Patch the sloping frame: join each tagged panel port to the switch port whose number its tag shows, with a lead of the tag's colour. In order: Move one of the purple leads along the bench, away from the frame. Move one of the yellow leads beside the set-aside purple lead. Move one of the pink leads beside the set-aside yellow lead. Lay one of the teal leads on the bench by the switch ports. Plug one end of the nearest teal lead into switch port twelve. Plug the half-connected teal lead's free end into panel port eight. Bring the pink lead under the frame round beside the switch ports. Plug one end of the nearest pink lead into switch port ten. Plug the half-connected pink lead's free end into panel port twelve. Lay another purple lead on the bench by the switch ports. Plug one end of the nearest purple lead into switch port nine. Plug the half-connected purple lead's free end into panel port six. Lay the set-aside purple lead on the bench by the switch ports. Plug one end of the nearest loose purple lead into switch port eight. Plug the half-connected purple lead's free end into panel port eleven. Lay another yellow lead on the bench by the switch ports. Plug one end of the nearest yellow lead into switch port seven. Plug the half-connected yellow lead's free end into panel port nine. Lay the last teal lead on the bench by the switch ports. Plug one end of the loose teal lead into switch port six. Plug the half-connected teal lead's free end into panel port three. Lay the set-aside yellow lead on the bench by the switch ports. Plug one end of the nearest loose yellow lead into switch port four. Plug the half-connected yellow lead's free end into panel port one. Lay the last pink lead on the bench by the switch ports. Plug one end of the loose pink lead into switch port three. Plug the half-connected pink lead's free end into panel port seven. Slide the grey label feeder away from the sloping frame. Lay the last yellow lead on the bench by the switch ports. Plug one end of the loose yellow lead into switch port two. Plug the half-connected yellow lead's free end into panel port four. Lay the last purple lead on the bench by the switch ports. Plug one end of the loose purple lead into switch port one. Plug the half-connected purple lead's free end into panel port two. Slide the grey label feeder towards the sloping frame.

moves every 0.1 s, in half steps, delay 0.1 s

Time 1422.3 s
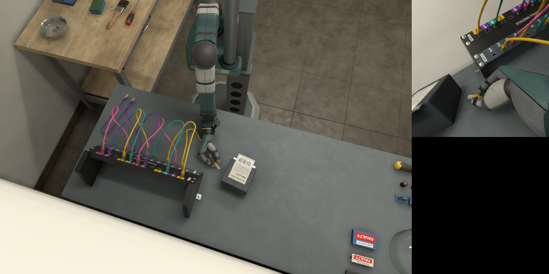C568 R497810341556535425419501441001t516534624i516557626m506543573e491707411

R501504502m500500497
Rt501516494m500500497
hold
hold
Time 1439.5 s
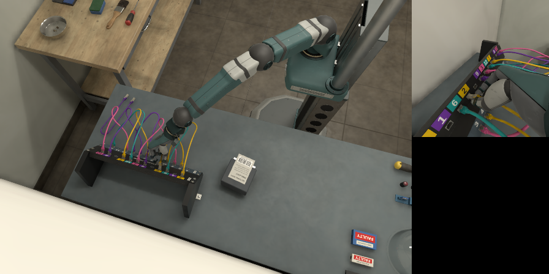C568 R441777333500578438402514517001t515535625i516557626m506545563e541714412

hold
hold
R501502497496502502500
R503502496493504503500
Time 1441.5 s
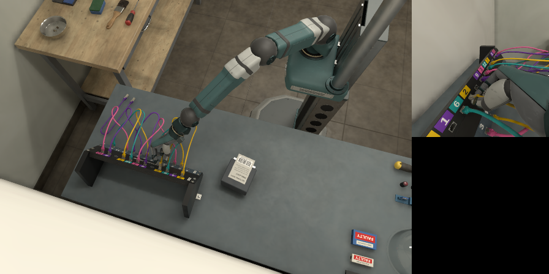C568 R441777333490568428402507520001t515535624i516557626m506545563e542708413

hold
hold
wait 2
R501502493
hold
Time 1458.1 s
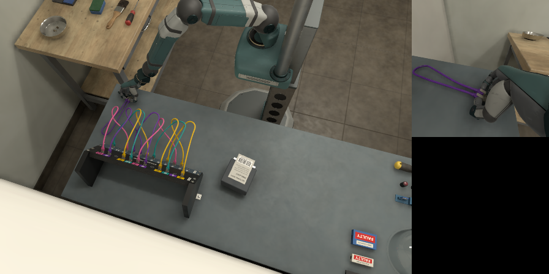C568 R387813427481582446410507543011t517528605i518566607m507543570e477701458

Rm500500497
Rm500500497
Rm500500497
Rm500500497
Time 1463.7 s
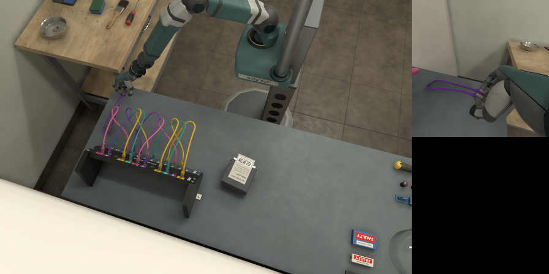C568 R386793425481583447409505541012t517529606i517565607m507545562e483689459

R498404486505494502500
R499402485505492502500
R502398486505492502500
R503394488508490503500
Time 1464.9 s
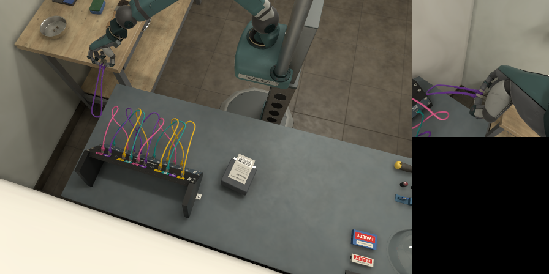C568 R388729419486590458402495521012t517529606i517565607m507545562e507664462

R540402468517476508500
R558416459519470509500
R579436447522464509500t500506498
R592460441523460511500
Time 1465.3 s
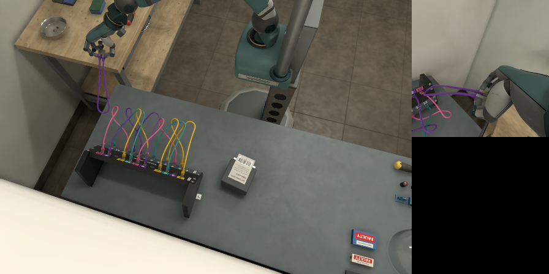C568 R398707412488594469401487500011t516529606i517565608m507545562e515660463

R600478435523458511500
R604486434523456511500
R605490433524456513500
R605494433522454514500t501506498
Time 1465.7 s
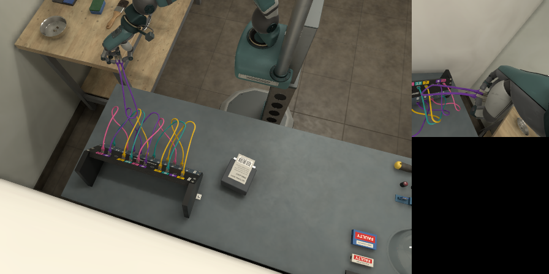C568 R416702402487597480406482472011t516529606i517565608m507545562e528654464

R608494434522454514500
R608494434520454515500
R610494433520452515500
R610496433519452517500
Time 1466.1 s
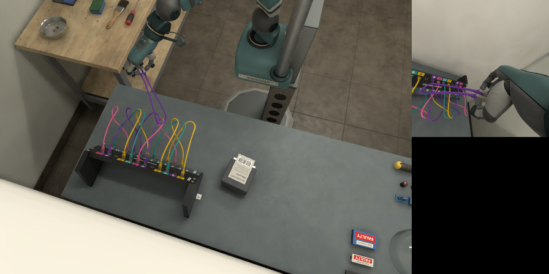C568 R440701388479597491426479436011t517529606i517565608m507545562e539651466

R611498435519452517500
R613500436517452516500
R614500437515452517500
R614502437516452519500
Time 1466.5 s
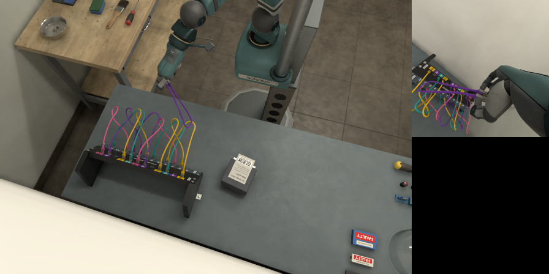C568 R462700377469595495455481413011t517529606i517565608m507545562e547649470

R615504439514450520500
R615504439512450521500
R616504441512452521500
R616506441511452519500
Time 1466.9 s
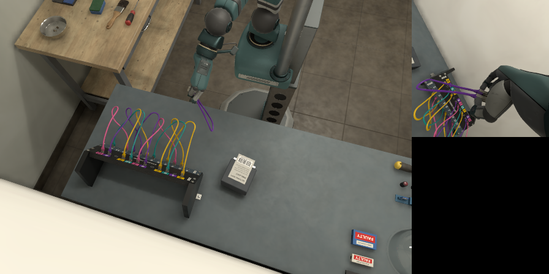C568 R483700365456589491491486401011t517529606i517565608m507545562e552649474

R614506442510452522500
R612504443508452523500
R606504448505456520500
R593504454504462518500
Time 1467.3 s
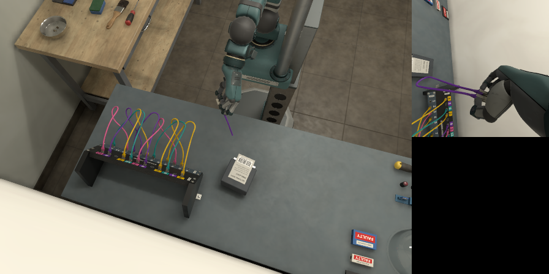C568 R502701355448583482522493403011t517529606i517565608m507545562e552649474

R578506463502468514500
R565504469501474513500
R549502477502480508500
R534500484501486506500
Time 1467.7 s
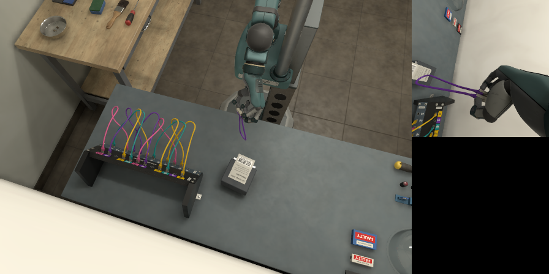C568 R519701347443577471546500411011t517529606i517565608m507545562e552649473

R520500491
hold
hold
hold
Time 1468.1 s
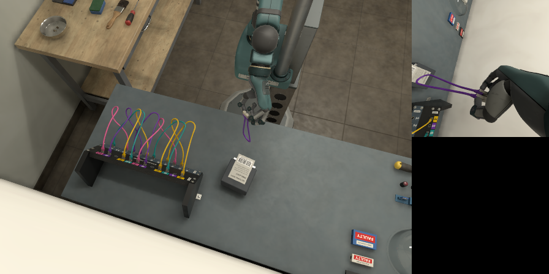C568 R523701345443576468550501413011t517529606i517565608m507545562e552649472

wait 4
B502500500
B504500500
B506500500
B507500500
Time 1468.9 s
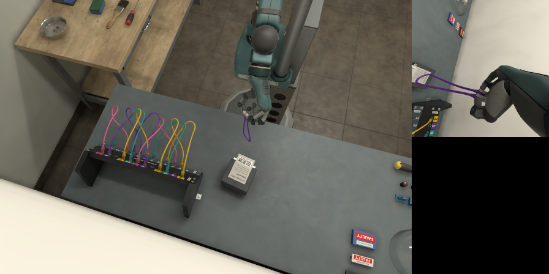C568 R522701345443576468550501413011t517529606i517565608m507545562e552649472

B508500500
B509500500
B510500500
B511500500
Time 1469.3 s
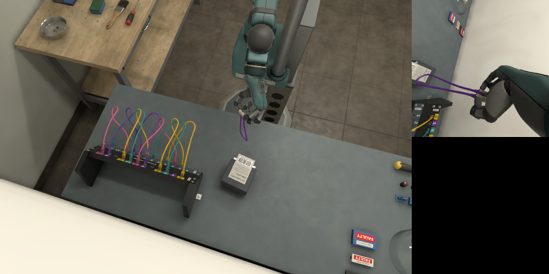C568 R519701346443576468550501413011t517529606i517565608m507545562e549649473

Rt501506497 B511500499
B511500499
B510500500
B510500500
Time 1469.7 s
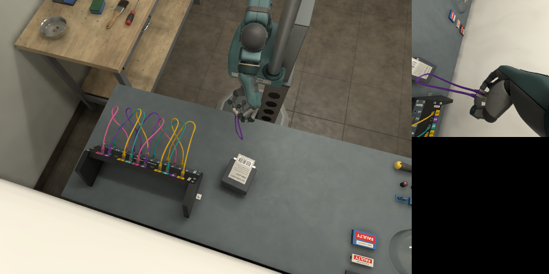C568 R514701348443576468550501413011t517529606i517565608m507545562e544649474

B509500500
Rt500506498 B508500500
B506500500
B505500500
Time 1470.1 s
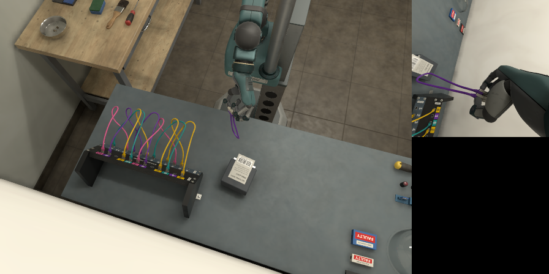C568 R511701349443576468550501413011t517529606i517565608m507545562e541649475

B504500500
hold
hold
B501500500
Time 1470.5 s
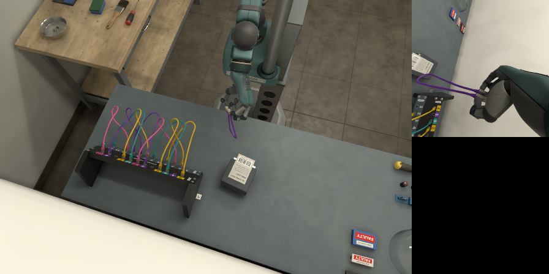C568 R509701349443576468550501413011t517529606i517565608m507545562e539649476

B502500500
B503500500
B504500500
B506500500
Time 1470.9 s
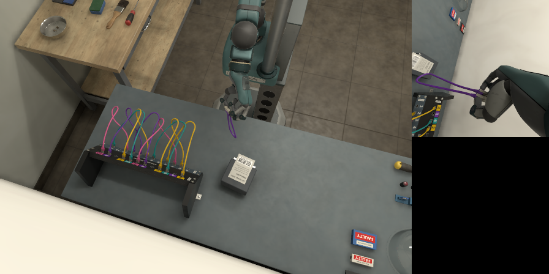C568 R508701350443576468550501413011t517529606i517565608m507545562e538649476

B507500500
B507500500
B508500499
B509500499
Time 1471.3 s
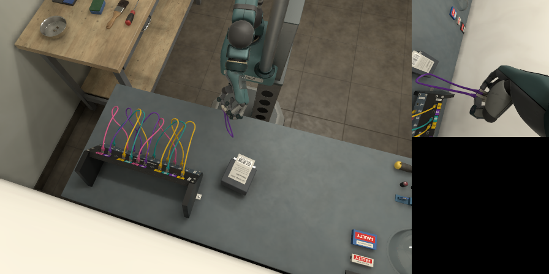C568 R506701350443576468550501413011t517529606i517565608m507545562e536649477

B510500500
B510500500
B510500500
B511500500
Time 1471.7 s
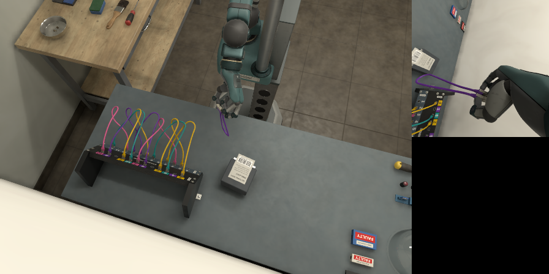C568 R502701351443576468550501413011t517529606i517565608m507545562e532649478

B511500500
B511500500
B511500500
B511500500
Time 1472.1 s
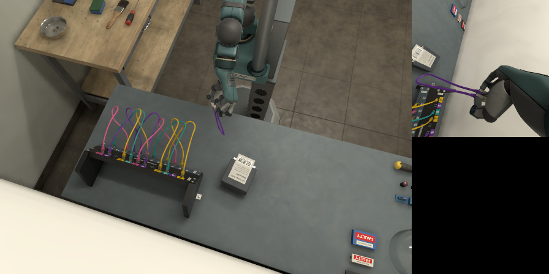C568 R498701353443576468550501413011t517529606i517565608m507545562e528649479

B511500500
B510500499
B510500499
B510500500
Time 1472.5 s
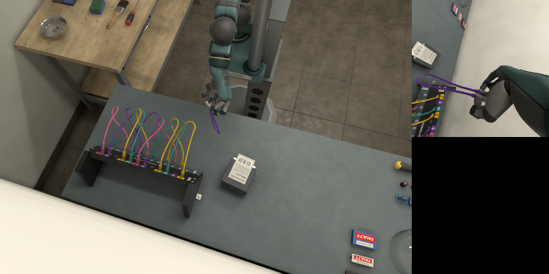C568 R493701354443576468550501413011t517529606i517565608m507545562e524649481

B509500500
B508500500
B507500500
B506500500
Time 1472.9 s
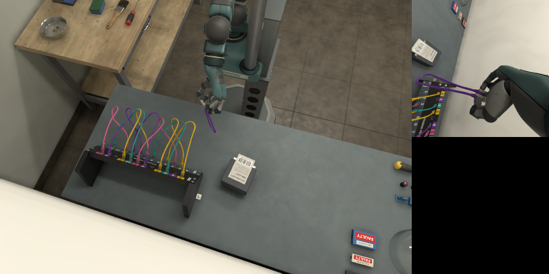C568 R490701356443576469550501413011t517529606i517565608m507545562e520649482

B505500500
B504500500
hold
B502500500
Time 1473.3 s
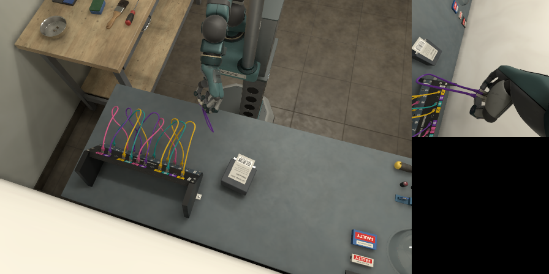C568 R488701356443576468550501413011t517529606i517565608m507545562e518649483

hold
hold
B501500500
B503500500
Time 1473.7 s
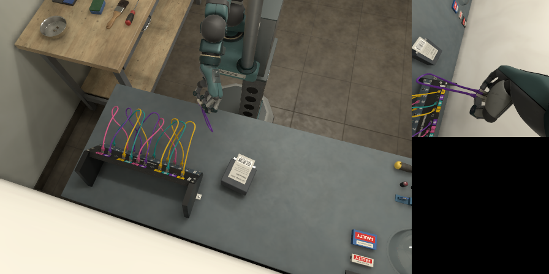C568 R487701356443576468550501413011t517529606i517565608m507545562e517649483

B504500500
B505500500
B506500500
B507500500
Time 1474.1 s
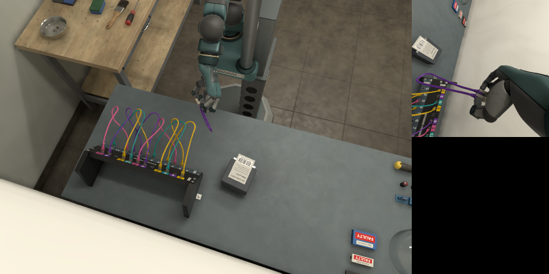C568 R486701357443576469550501413011t517529606i517565608m507545562e516649483

B508500499
B509500499
B509500500
B510500500
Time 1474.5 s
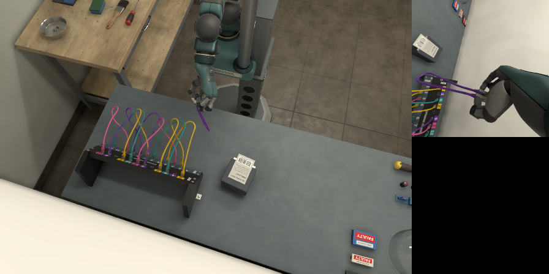C568 R482701358443576469550501413011t517529606i517565608m507545562e513649484

B510500500
B511500500
B511500500
B511500500
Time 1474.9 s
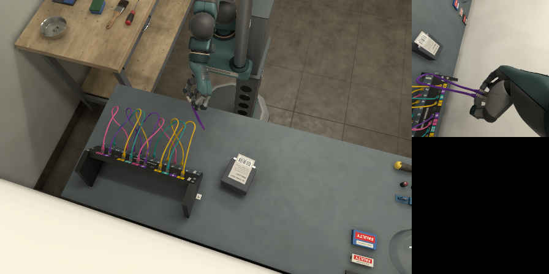C568 R479701359443576469550501413011t517529606i517565608m507545562e509649485

B511500500
B511500500
B511500499
B511500499
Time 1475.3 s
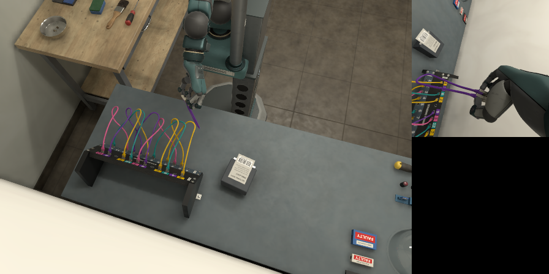C568 R474701361443576469550501413011t517529606i517565608m507545562e504649487

B510500500
B509500500
B509500500
B508500500
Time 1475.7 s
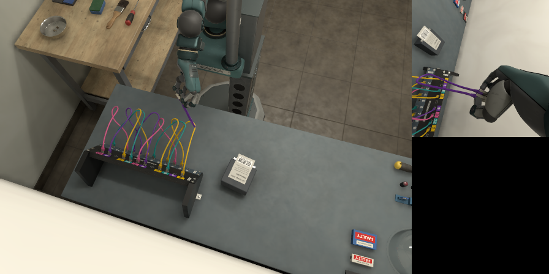C568 R470701362443576469549501413011t517529606i517565608m507545562e501649488

B507500500
B506500500
B506500500
B504500500
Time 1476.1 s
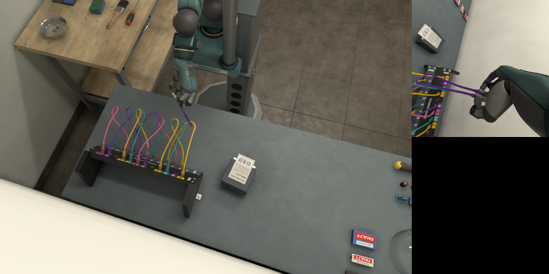C568 R467701363443576469549501413011t517529606i517565608m507545562e498649489

B503500500
hold
B501500500
B501500500
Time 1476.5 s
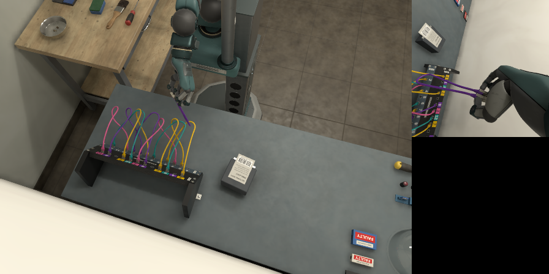C568 R466701363443576469549501413011t517529606i517565608m507545562e496649489

B503500500
B504500500
B505500500
B507500500
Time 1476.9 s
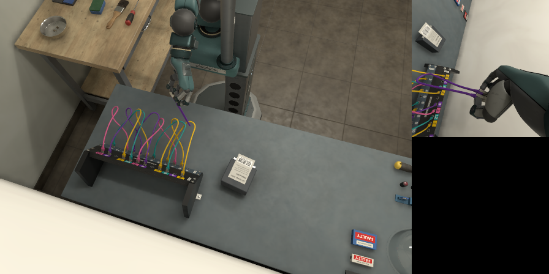C568 R465701364443576469549501413011t517529606i517565608m507545562e495649490

B508500500
B509500499
B510500499
B511500500
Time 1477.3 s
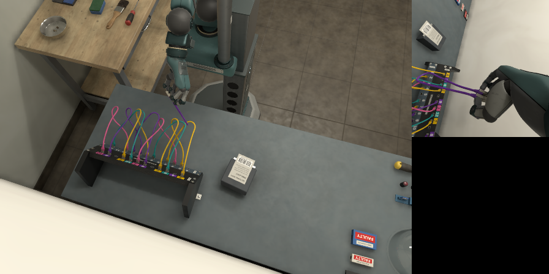C568 R462701365443576469549501413011t517529606i517565608m507545562e492649491

B511500500
B511500500
B510500500
Ri501493497 B509500500
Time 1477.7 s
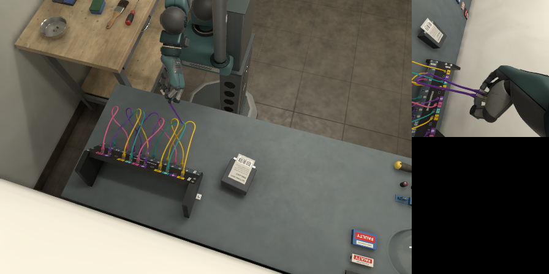C568 R457701366443576469549501413011t517529606i517565608m507545562e488649492

B509500500
B508500500
B507500500
B505500500
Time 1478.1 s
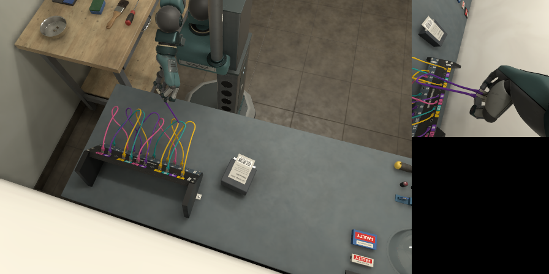C568 R454701367443576469549501413011t517529606i517565608m507545562e484649493

B504500500
hold
hold
B501500500
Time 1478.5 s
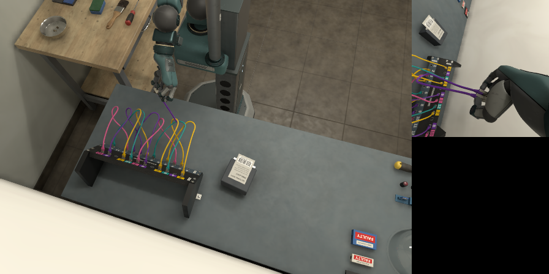C568 R452701368443576469549501413011t517529606i517565608m507545562e483649494

B503500500
B505500500
B507500499
B508500499
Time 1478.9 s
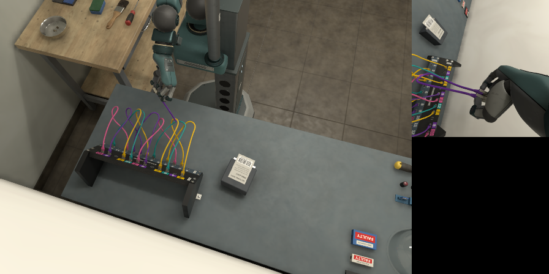C568 R451701368443576469549501413011t517529606i517565608m507545562e482649494

B509500500
B509500500
B510500500
B511500500
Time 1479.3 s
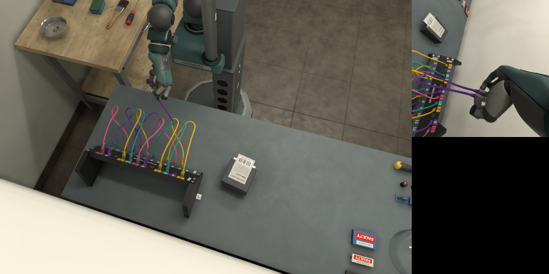C568 R447701369443576469549501413011t517529606i517565608m507545562e478649495

B511500500
B511500500
B510500500
B509500500
